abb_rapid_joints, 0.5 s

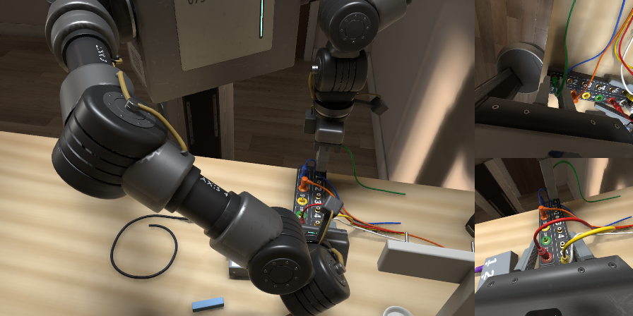R joints 93 10 -129 70 -16 73 -137, 474 -9 31, -70 54 -47, 61 79 0, 60. L joints 116 8 -115 128 -58 8 78, 379 83 59, 0 0 -100, 79 -61 0, 17. Torso joints 600. Base. Camera 798 -320 586, -65 33 -68, 45 89 0
T_ROB_R: MoveAbsJ [93.1,9.6,-128.6,70.1,-15.8,73.3,-137.0], vmax, fine, tool0;
T_ROB_R: g_MoveTo 59.9;
T_ROB_L: MoveAbsJ [116.0,8.2,-115.3,127.8,-57.9,8.3,78.3], vmax, fine, tool0;
T_ROB_L: g_MoveTo 16.6;
Set_torso [600.2];
Set_base [0.0,0.0,0.0];

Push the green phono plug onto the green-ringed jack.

T_ROB_R: MoveAbsJ [89.4,9.1,-128.1,66.0,-14.7,76.5,-137.6], vmax, fine, tool0;
T_ROB_R: g_MoveTo 49.7;
T_ROB_L: MoveAbsJ [114.2,7.9,-116.3,126.4,-58.0,7.2,76.9], vmax, fine, tool0;
T_ROB_L: g_MoveTo 0.0;
Set_torso [598.3];
Set_base [0.1,0.0,0.0];
